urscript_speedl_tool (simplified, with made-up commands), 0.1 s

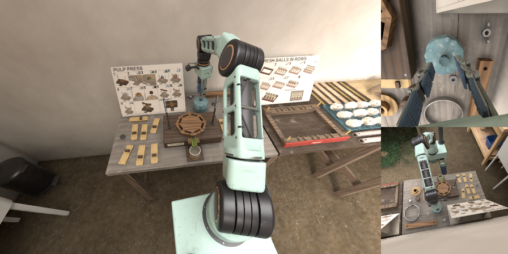R 67 533 710, 0 100 0, -37 0 93, 44. Base. Camera 669, 0 78 63, 100 0 0

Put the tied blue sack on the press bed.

speedl(in_tool([-0.004, -0.001, 0.042, -0.01, 0.04, 0.00]), a=5)
rq_move(173)
set_base([0.000, 0.000, 0.00])
